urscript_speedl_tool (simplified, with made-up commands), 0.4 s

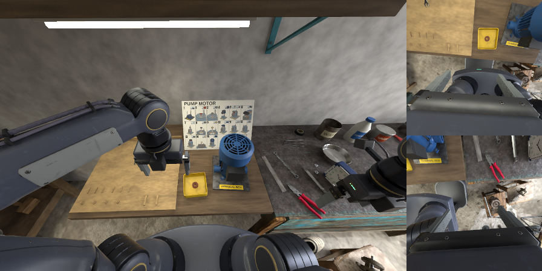R 376 401 131, 0 100 0, 100 0 3, 110. L -109 382 216, 0 100 0, 100 0 3, 110. Base. Camera 1575, 0 72 69, 100 0 0

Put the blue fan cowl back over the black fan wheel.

halt
